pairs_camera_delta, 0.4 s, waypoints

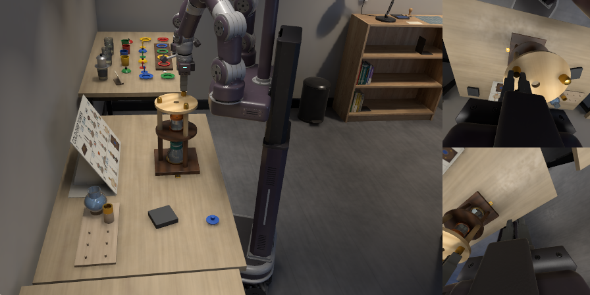R -195 -384 2030, -5 85 52, 24 -50 83, 13. L -165 -264 1849, -6 86 51, 16 52 -84, 13. Base. Camera 1103, 6 -85 -52

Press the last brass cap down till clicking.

R: rotation rx=+0.1 ry=+0.0 rz=+0.0 | L: position x=+0 y=+5 z=+3 | base forward=+0 left=+0 turn_left=+0.0
